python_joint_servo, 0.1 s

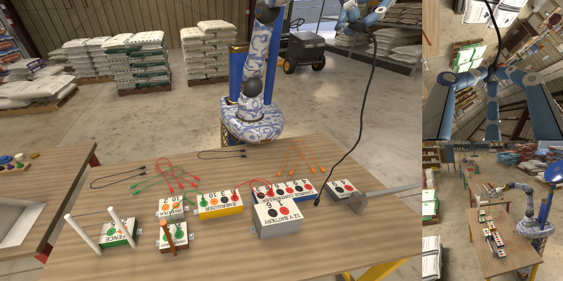R joints -4 7 16 66 -44 70 32, 597 8 666, 72 -41 -56, 61 1 79, 15, tips 0 -17 146, 12 6 145, -14 8 145. Torso joints 582. Base. Camera 976 -330 714, -80 9 -60, 15 99 -6
arm.servo_j([-0.075, 0.116, 0.276, 1.146, -0.769, 1.215, 0.553])
arm.gripper.move(0.015)
arm.move_thumb(0.000, -0.017, 0.146)
arm.move_index(0.012, 0.006, 0.145)
arm.move_middle(-0.014, 0.008, 0.145)
torso.move(0.582)
base.move(0.000, 0.000, 0.000)

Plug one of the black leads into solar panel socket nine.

arm.servo_j([-0.076, 0.113, 0.276, 1.148, -0.770, 1.215, 0.554])
arm.gripper.move(0.000)
arm.move_thumb(0.000, -0.008, 0.142)
arm.move_index(0.012, 0.002, 0.144)
arm.move_middle(-0.009, 0.001, 0.142)
base.move(-0.029, 0.015, 0.000)
